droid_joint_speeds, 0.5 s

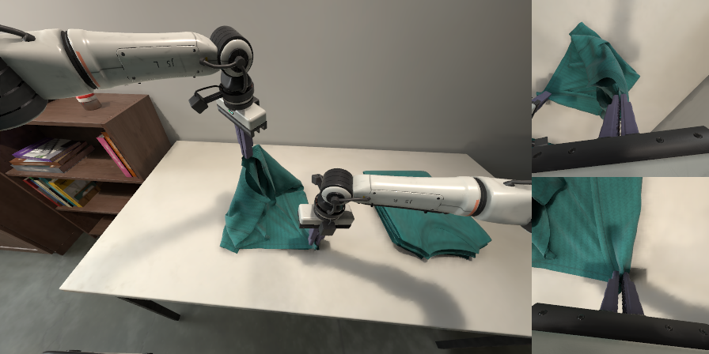R joints 81 34 -102 105 -104 75 71, 422 -126 39, 3 -1 -100, 6 -100 1, 7. L joints 109 21 -102 80 -83 81 14, 569 92 260, 22 0 -98, 68 72 15, 4. Torso joints 401. Base. Camera 152 6 573, 71 5 -70, 7 -100 0

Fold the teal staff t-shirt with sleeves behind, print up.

[0.19, 0.13, 0.07, 0.13, 0.09, 0.13, -0.36, 0.94, 0.04, 0.13, 0.01, 0.08, -0.03, 0.01, -0.21, 0.99, 0.000, 0.000, 0.000, 0.000]
